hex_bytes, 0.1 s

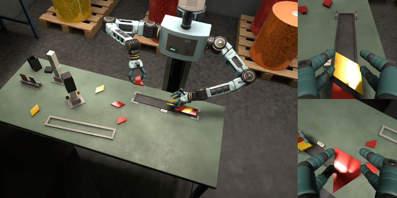R -16 1047 919, 17 82 -55, -95 0 -30, 44, tips 19 -31 131, 19 30 131, -19 33 131, -19 -32 131. L 224 1227 903, -75 62 22, 28 0 96, 44, tips 19 30 131, 19 -30 131, -19 -32 131, -19 33 131. Base. Camera 1297, 4 80 59, 100 -5 0

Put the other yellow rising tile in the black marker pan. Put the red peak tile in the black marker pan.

80481A8148087FC80599480080080080080080080080080080080D8008007EA80F7FB7FB7F999B8008008008008008008008008008008008008067FB7FE
